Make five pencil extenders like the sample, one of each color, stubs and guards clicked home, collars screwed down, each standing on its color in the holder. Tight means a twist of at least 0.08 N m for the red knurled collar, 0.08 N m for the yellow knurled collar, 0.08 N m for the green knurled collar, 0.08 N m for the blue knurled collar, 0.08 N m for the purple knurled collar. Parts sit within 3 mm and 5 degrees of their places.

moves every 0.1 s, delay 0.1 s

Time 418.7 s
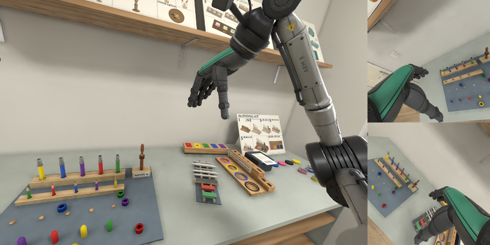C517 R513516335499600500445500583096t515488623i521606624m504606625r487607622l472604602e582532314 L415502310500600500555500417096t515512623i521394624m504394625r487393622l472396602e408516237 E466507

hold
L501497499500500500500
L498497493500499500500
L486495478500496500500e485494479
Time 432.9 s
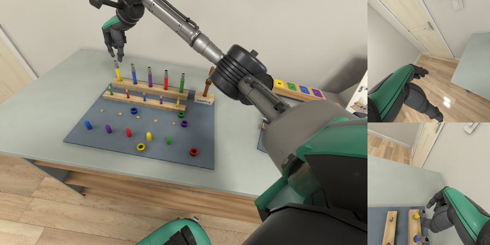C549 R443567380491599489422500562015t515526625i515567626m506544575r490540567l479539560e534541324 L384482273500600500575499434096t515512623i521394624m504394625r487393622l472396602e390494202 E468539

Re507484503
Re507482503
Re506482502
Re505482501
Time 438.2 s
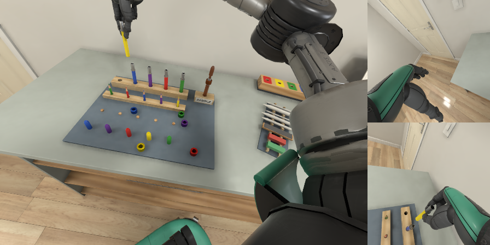C549 R458544382487599491434499575002t515535624i516558626m506545563r490542556l478542551e550515323 L384481273500600500575499434096t515512623i521394624m504394625r487393622l472396602e390494202 E468539

R549468504499508500500e534490494
R551471505499508500500e533493493
R552474505499508499500e532494491
R553478505500508499500
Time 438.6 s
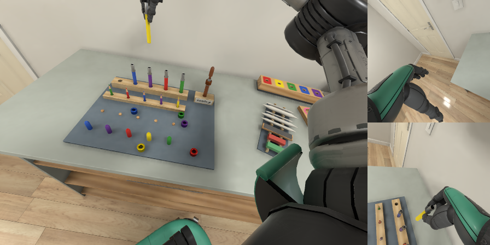C549 R479531385486599492443499582002t515535624i516558626m506545563r490542556l478542551e565512320 L384482273500600500575500434096t515512623i521394624m504394625r487393622l472396602e390495202 E468539

R554479505500508499500
R555480505499508500500
R555483505499508500500
R556485505500508499500
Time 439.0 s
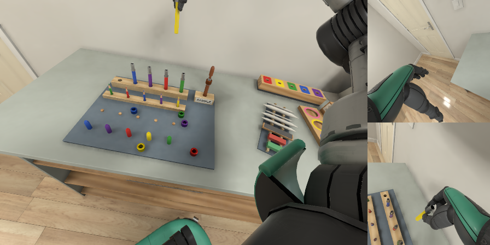C549 R502523387485599493453499588002t515535624i516558626m506545563r490542556l478542551e578513316 L384481273500600500575500434096t515512623i521394624m504394625r487393622l472396602e390494202 E468539

R556486505500508499500e523501489
R556488505499508499500e522501487
R557489505499508499500
R557491505500509500500
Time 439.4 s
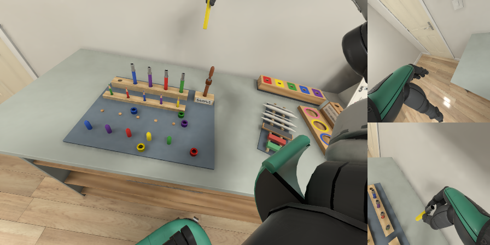C549 R526518389485599495464500593002t515535624i516558626m506545563r490542556l478542551e587514311 L384481273500600500575499434096t515512623i521394624m504394625r487393622l472396602e390494202 E468539

R557492505500509500500
R557494505500508499500
R557495505500508499500
R557497505500508499500
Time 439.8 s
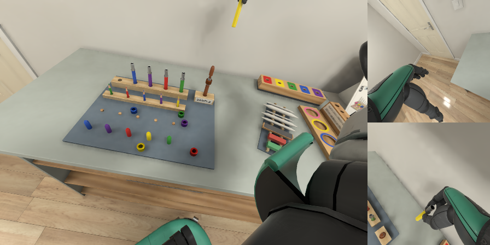C549 R551515391484599497476499597002t515535624i516558626m506545563r490542556l478542551e594517306 L384481273500600500575500434096t515512623i521394624m504394625r487393622l472396602e390494202 E468539

R557498505500508499500
R558500505500508499500
R557502505500508500500e508501493
R557504505500508500500e507500493
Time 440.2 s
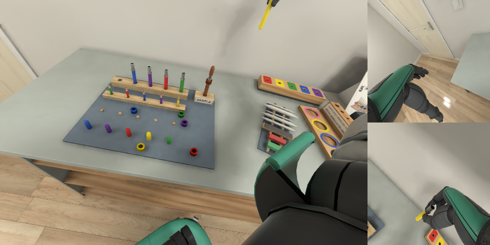C549 R575516393484599499488499599002t515535624i516558626m506545563r490542556l478542551e598519303 L384481273500600500575500434096t515512623i521394624m504394625r487393622l472396602e390494202 E468539

R557506505500509499500
R557509505500509499500
R556511505500508499500
R555514505500508499500
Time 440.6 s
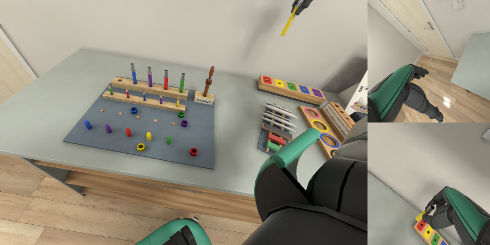C549 R599519395484599500500500600002t515535624i516558626m506545563r490542556l478542551e599519302 L384482273500600500575499434096t515512623i521394624m504394625r487393622l472396602e390494202 E468539

R554518505500508499500t502510497i501489496r500501500
R552522505500508499500
R549528504500509499500
R545533504501509499500
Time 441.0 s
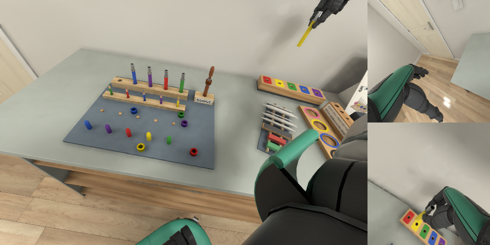C549 R621529397484599501512501599002t516535624i516558626m506545563r490543556l478542551e597518304 L384481273500600500575500434096t515512623i521394624m504394625r487393622l472396602e390494202 E468539

R538541504501508499500
R529545503501508499500
R518541502500509499500
R509531501500508499500
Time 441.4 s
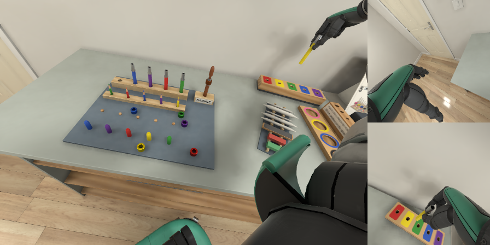C549 R634547399485599503524500597002t516535624i516558626m506545563r490543556l478542551e600524302 L384481273500600500575500434096t515512623i521394624m504394625r487393622l472396602e390494202 E468539

R502517500501505500500
R500505500501502500500
hold
hold
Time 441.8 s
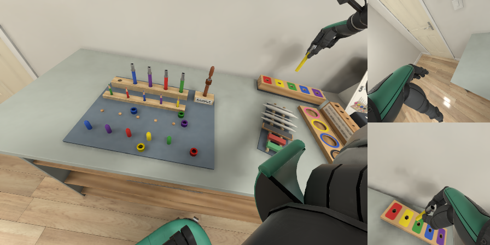C549 R635551399486599505528500596002t516535624i516558626m506545563r490543556l478542551e603527300 L384481273500600500575500434096t515512623i521394624m504394625r487393622l472396602e390494202 E468539

R496510502501500500500
R492520503502500500500
R491525503502501500500
R491524503502501501500
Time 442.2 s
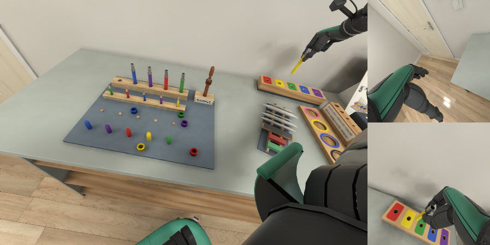C549 R632558400486599507529498596002t516535624i516558626m506545563r490543556l478542551e606530296 L384481273500600500575500434096t515512623i521394624m504394625r487393622l472396602e390494202 E468539

R491524503503500501500
R491523503
R494514502
R498505500501500500500
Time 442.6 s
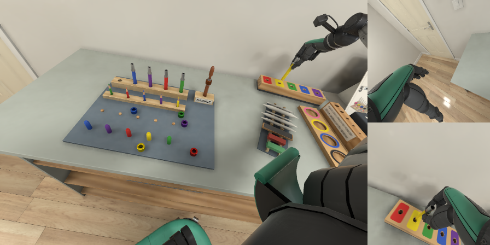C549 R628567402485599509529496596002t516535624i516558626m506545563r490543556l478542551e608533293 L384481273500600500575500434096t515512623i521394624m504394625r487393622l472396602e390494202 E468539

hold
hold
R501500500
R501502500
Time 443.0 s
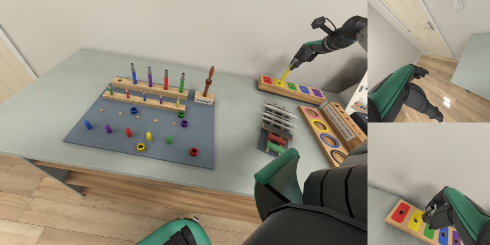C549 R628567402485598510529495596002t516535624i516558626m506545563r490543556l478542551e608533292 L384481273500600500575500434096t515512623i521394624m504394625r487393622l472396602e390494202 E468539

R500504500
R500505500
R500505500
R501504499
